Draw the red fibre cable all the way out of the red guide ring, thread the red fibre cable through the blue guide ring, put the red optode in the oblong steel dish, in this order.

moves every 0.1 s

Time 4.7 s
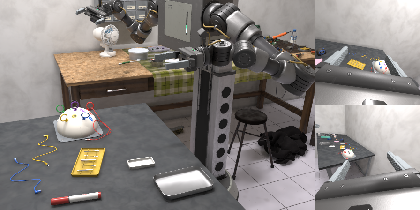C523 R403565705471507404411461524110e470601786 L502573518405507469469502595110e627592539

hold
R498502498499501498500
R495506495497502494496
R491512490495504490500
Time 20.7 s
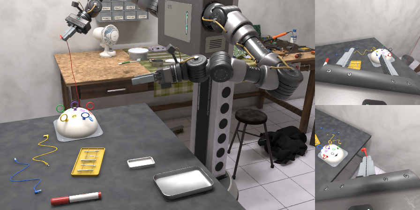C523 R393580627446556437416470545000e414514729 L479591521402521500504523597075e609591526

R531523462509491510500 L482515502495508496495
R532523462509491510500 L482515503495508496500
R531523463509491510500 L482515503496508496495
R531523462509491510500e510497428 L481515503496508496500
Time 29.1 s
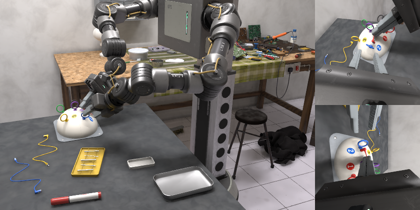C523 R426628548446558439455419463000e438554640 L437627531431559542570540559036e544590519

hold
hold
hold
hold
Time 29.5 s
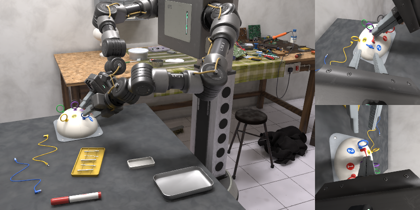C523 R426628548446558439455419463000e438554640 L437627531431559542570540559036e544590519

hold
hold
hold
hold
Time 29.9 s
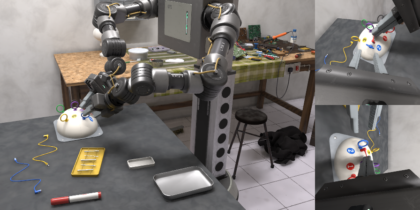C523 R426628548446558439455419463000e438554640 L437627531431559542570540559036e544590519

hold
hold
hold
hold
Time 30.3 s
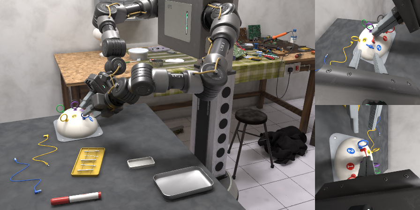C523 R426628548446558439455419463000e438554640 L437627531431559542570540559036e544590519

hold
hold
hold
hold
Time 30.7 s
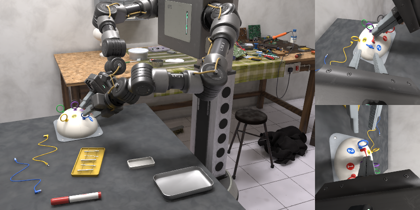C523 R426628548446558439455419463000e438554640 L437627531431559542570540559036e544590519

hold
hold
hold
hold
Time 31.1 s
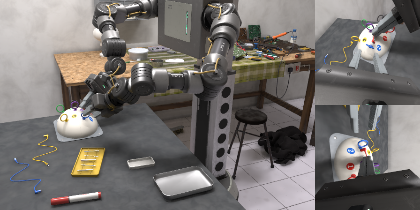C523 R426628548446558439455419463000e438554640 L437627531431559542570540559036e544590519

hold
hold
hold
hold
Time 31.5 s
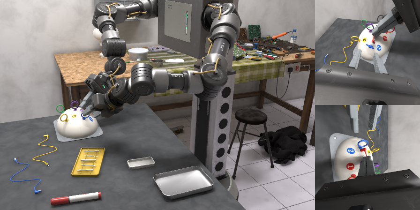C523 R426628548446558439455419463000e438554640 L437627531431559542570540559036e544590519

hold
hold
hold
hold
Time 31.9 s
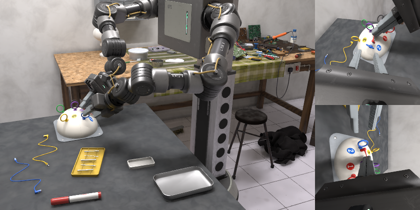C523 R426628548446558439455419463000e438554640 L437627531431559542570540559036e544590519

hold
hold
hold
hold
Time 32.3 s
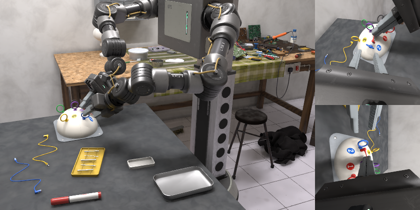C523 R426628548446558439455419463000e438554640 L437627531431559542570540559036e544590519

hold
hold
hold
hold
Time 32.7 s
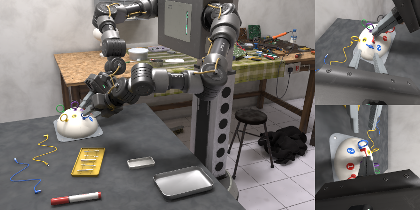C523 R426628548446558439455419463000e438554640 L437627531431559542570540559036e544590519

hold
hold
hold
hold
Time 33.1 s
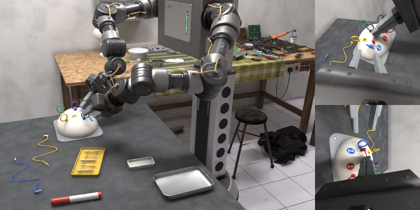C523 R426628548446558439455419463000e438554640 L437627531431559542570540559036e544590519

hold
hold
hold
hold
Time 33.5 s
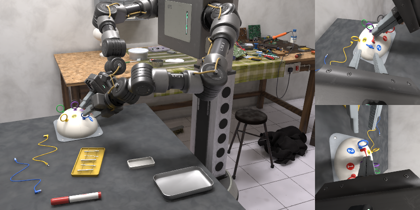C523 R426628548446558439455419463000e438554640 L437627531431559542570540559036e544590519

hold
hold
hold
hold
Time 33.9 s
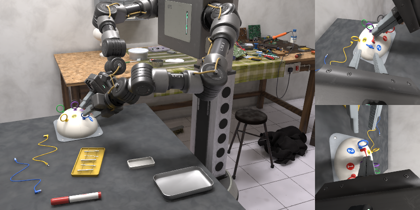C523 R426628548446558439455419463000e438554640 L437627531431559542570540559036e544590519

hold
hold
hold
hold
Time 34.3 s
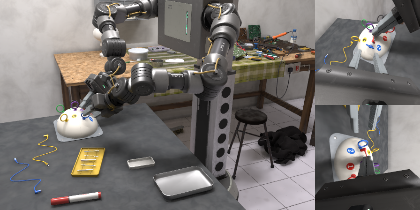C523 R426628548446558439455419463000e438554640 L437627531431559542570540559036e544590519

hold
hold
hold
hold
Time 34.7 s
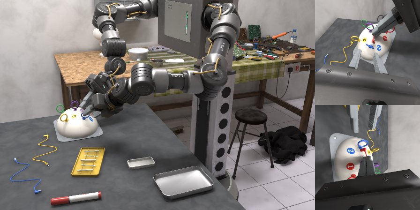C523 R426628548446558439455419463000e438554640 L437627531431559542570540559036e544590519

hold
hold
hold
hold
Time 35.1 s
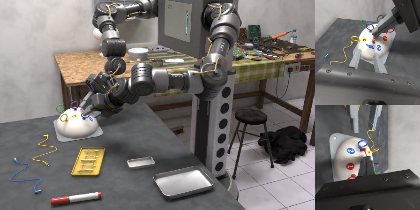C523 R426628548446558439455419463000e438554640 L437627531431559542570540559036e544590519

hold
hold
hold
hold
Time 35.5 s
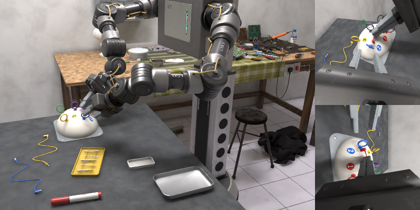C523 R426628548446558439455419463000e438554640 L437627531431559542570540559036e544590519

hold
hold
hold
hold
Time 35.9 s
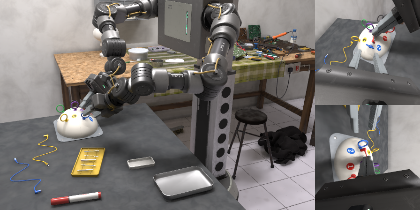C523 R426628548446558439455419463000e438554640 L437627531431559542570540559036e544590519

hold
hold
hold
hold
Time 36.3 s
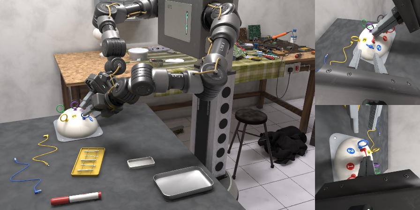C523 R426628548446558439455419463000e438554640 L437627531431559542570540559036e544590519

hold
hold
hold
hold
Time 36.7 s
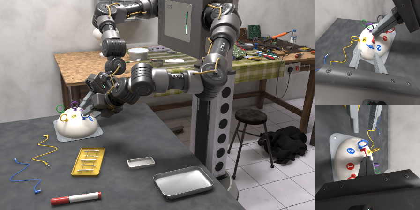C523 R426628548446558439455419463000e438554640 L437627531431559542570540559036e544590519

hold
hold
hold
hold
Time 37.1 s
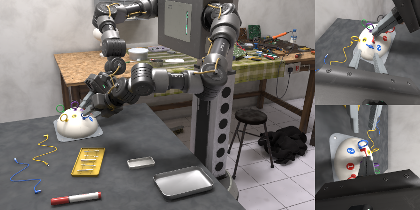C523 R426628548446558439455419463000e438554640 L437627531431559542570540559036e544590519

hold
hold
hold
hold
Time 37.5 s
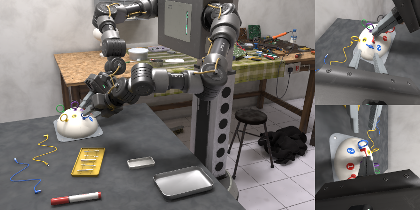C523 R426628548446558439455419463000e438554640 L437627531431559542570540559036e544590519

hold
hold
hold
hold
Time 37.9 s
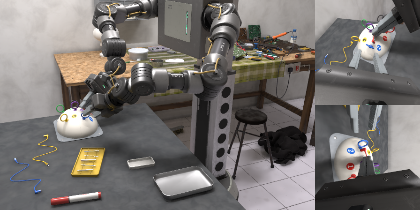C523 R426628548446558439455419463000e438554640 L437627531431559542570540559036e544590519

hold
hold
hold
hold
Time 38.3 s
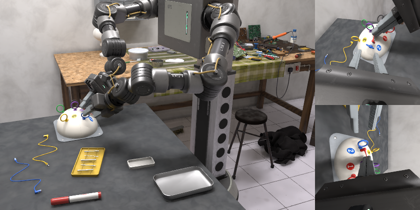C523 R426628548446558439455419463000e438554640 L437627531431559542570540559036e544590519

hold
hold
hold
hold
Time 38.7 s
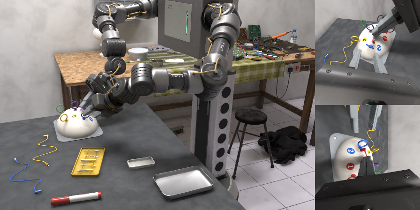C523 R426628548446558439455419463000e438554640 L437627531431559542570540559036e544590519

hold
hold
hold
hold
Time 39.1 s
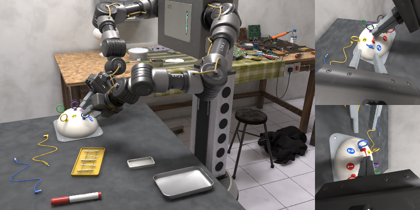C523 R426628548446558439455419463000e438554640 L437627531431559542570540559036e544590519

hold
hold
hold
hold
